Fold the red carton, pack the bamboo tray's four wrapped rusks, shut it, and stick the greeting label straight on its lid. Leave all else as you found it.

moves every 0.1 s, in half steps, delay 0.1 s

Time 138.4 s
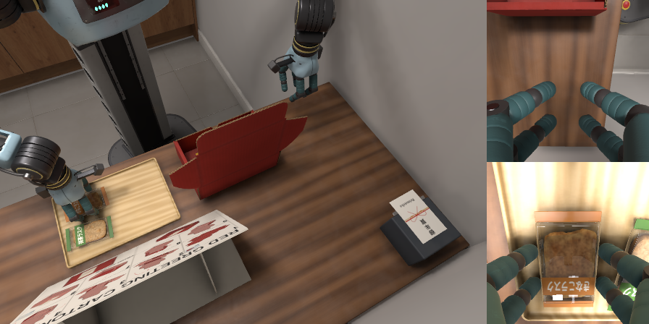C560 R403683325500600500546500411055t518465631i519536631m481536631r481465631e336593337 L537649392500600500454500589022t519519631i519481631m481481631r481519631e534579467

Ri500488499m500489499r500510499
Rt500506499i500490498
hold
Rm500493498
Rm500493499
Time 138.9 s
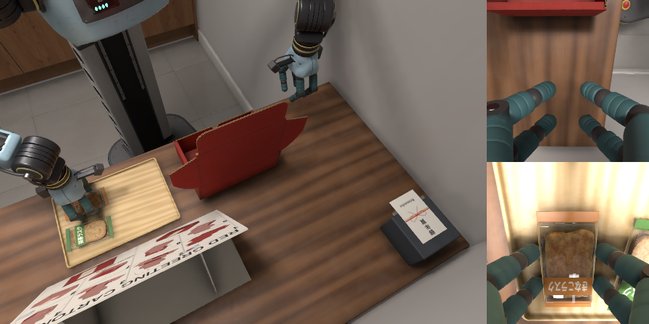C560 R403683325500600500546500411049t518468631i519532631m481532631r481467631e336593337 L537649392500600500454500589022t519519631i519481631m481481631r481519631e534579467

hold
hold
R500478502
R500454502
R500420502
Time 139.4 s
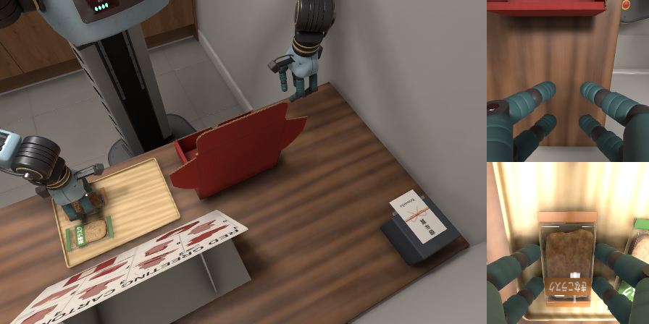C560 R403682325500600500546500411047t518468630i519531630m481531631r481468631e335593338 L537649392500600500454500589022t519519631i519481631m481481631r481519631e534579467

R502396504
R516382509500492500500
R541382518500482500500
R581410535500462502500i500494500
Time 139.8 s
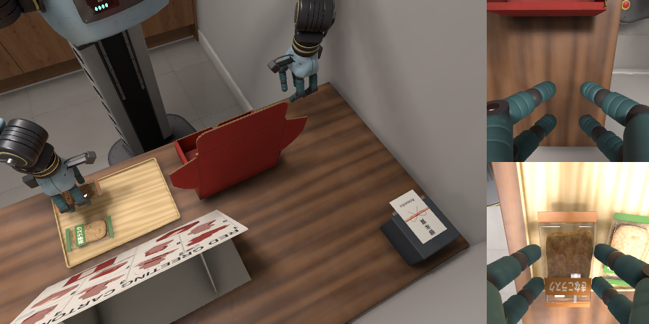C560 R404668325501600500547500412047t518469630i519531630m481531631r481469631e332591340 L537649392500600500454500589022t519519631i519481631m481481631r481519631e534579467

R620444550500444502500e607484424 Le500502498
R650474562500430502500
R663490568500424500500
R667498572500424500500
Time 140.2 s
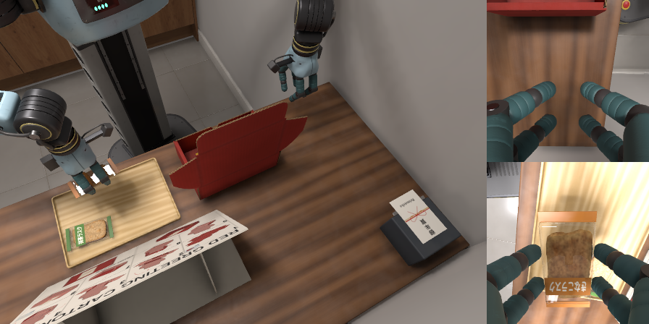C560 R424657333499600500572501430046t518469630i519531631m481531631r481469631e353588327 L537649392500600500454500589022t519519631i519481631m481481631r481519631e534580467

R669500576500422498500e689494461
R669500576500422498500e691498483
R671500576502422496500e688502505
R671502574502422498500e683504525
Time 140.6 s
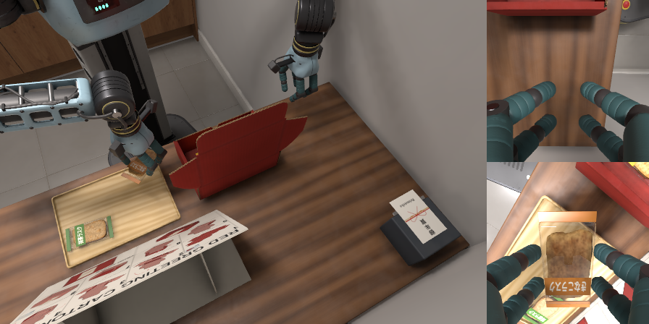C560 R451657344498600500594501467046t518469630i519531631m481531631r481469631e384588323 L537649392500600500454500589022t519519631i519481631m481481631r481519631e534579468

R671502574502422496500e676506543
R669502574500422496500
R665502572500424496500
R653502568500428496500
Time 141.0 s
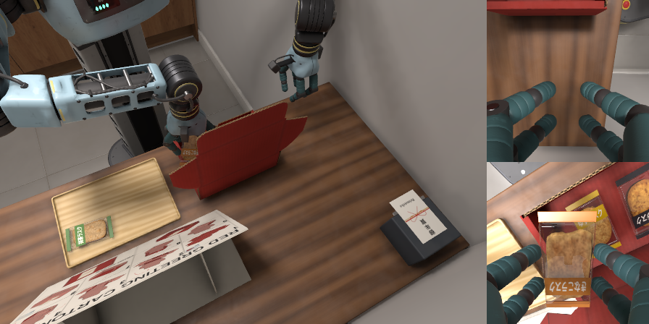C560 R476657354498600500600502505046t518469630i519531631m481531631r481469631e405588328 L537649392500600500454500589022t519519631i519481631m481481631r481519631e534580468

R634506559500438496500
R598518544500452496500
R563526530500468496500
R533524515
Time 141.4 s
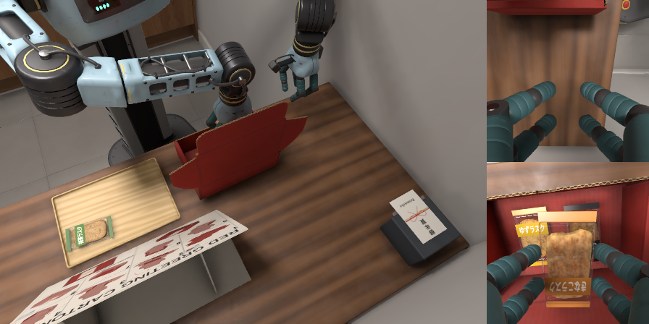C560 R499658364499600500592501540046t518469630i519531631m481531631r481469631e426592343 L538649393500600500454500589022t519519631i519481631m481481631r481519631e534580468

hold
hold
hold
hold
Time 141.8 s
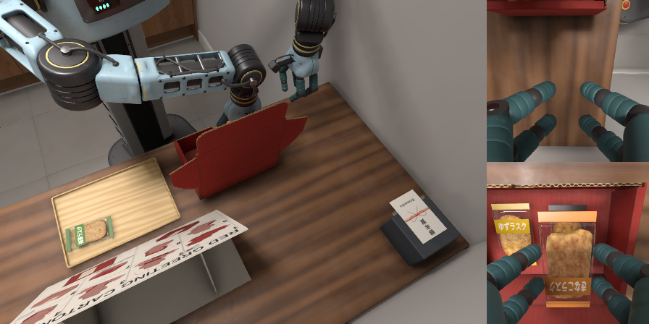C560 R503661366500600500588500547046t518469630i519531631m481531631r481469631e430594346 L537649392500600500454500589022t519519631i519481631m481481631r481519631e534580468

hold
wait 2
R494500498
hold
Rr500507498
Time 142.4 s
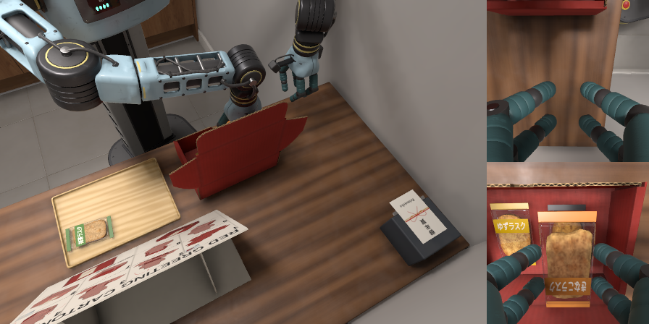C560 R503661366500600500588500547046t518469630i519531631m481531631r481469631e429594346 L537649392500600500454500589022t519519631i519481631m481481631r481519631e534580468

hold
R498498500t500503500
hold
R498502500
R496524500
